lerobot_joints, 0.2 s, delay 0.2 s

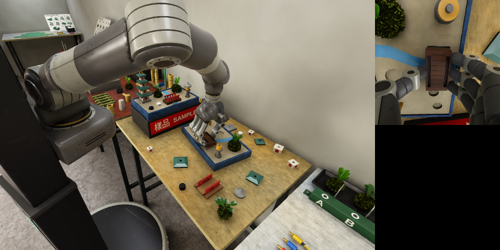R joints 89 64 67 113 -90 74 -158, 437 -302 67, -5 3 -100, -86 51 5, 38, tips 0 -31 175, 30 30 178, 0 30 178, -30 31 178. Torso joints 782. Base. Camera -175 -585 581, 70 44 -56, 54 -84 0
{"j1.pos": 89.2, "j2.pos": 63.8, "j3.pos": 67.3, "j4.pos": 112.6, "j5.pos": -89.8, "j6.pos": 74.0, "j7.pos": -157.9, "grip.pos": 25, "thumb_x.pos": 0.0, "thumb_y.pos": -31.2, "thumb_z.pos": 175.2, "index_x.pos": 30.3, "index_y.pos": 30.3, "index_z.pos": 177.7, "middle_x.pos": 0.0, "middle_y.pos": 30.4, "middle_z.pos": 177.8, "ring_x.pos": -30.3, "ring_y.pos": 30.5, "ring_z.pos": 178.1, "t1.pos": 782.3, "forward.pos": 0.0, "left.pos": 0.0, "turn_left.pos": 0.0}

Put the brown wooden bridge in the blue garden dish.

{"j1.pos": 92.8, "j2.pos": 64.6, "j3.pos": 68.6, "j4.pos": 115.3, "j5.pos": -90.6, "j6.pos": 69.9, "j7.pos": -155.8, "grip.pos": 15, "thumb_x.pos": 0.0, "thumb_y.pos": -13.5, "thumb_z.pos": 169.3, "index_x.pos": 30.3, "index_y.pos": 19.8, "index_z.pos": 175.3, "middle_x.pos": 0.0, "middle_y.pos": 19.8, "middle_z.pos": 175.3, "ring_x.pos": -30.3, "ring_y.pos": 20.0, "ring_z.pos": 175.7, "t1.pos": 782.3, "forward.pos": 0.0, "left.pos": 0.0, "turn_left.pos": 0.0}
